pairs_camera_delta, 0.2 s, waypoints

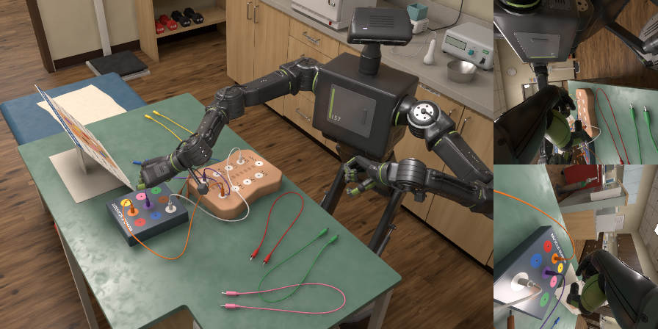R -287 58 1447, -36 24 90, -84 33 -42, 6, tips 18 32 105, 18 62 106, 6 44 72, -10 40 64, -21 39 58. L 279 63 1373, -74 50 45, -5 63 -78, 12, tips 18 -28 106, 18 -66 107, 7 -44 74, -10 -41 66, -21 -39 60. Base. Camera 1989, 1 -78 -62

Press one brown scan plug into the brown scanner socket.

R: position x=+35 y=-37 z=+12 rotation rx=-10.4 ry=+19.6 rz=+10.5 grip=+3 thumb thumb_x=+0 thumb_y=-2 thumb_z=+1 index index_x=+0 index_y=+2 index_z=+1 middle middle_x=+0 middle_y=+0 middle_z=+1 ring ring_x=+0 ring_y=+0 ring_z=+2 little little_x=+0 little_y=+0 little_z=+1 | L: position x=+0 y=+0 z=+0 rotation rx=-0.1 ry=+0.0 rz=-0.1 grip=+1 thumb thumb_x=+0 thumb_y=+0 thumb_z=+0 index index_x=+0 index_y=+0 index_z=+0 middle middle_x=+0 middle_y=+0 middle_z=+0 ring ring_x=+0 ring_y=+0 ring_z=-1 little little_x=+0 little_y=+0 little_z=+0 | base forward=+0 left=+0 turn_left=+0.0
